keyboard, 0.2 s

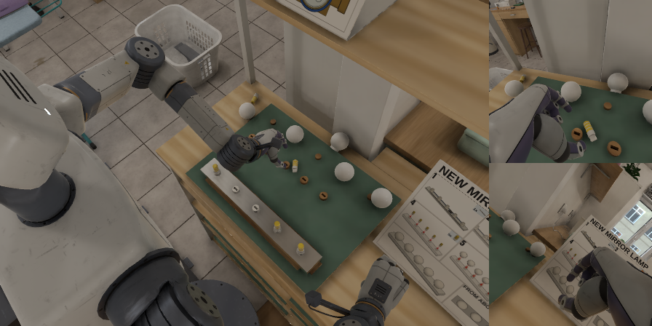R 205 887 231, 28 88 38, 51 -47 72, 13, tips 15 27 124, 15 67 126, 6 44 74, -10 40 66, -21 39 59. L 6 939 588, 47 88 -6, -13 0 -99, 34, tips 15 -13 124, 15 -81 125, 6 -44 74, -10 -40 66, -22 -39 59. Base. Camera 1022, -10 85 52, 99 12 0

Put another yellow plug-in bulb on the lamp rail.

L> d7 f14 s1 x1
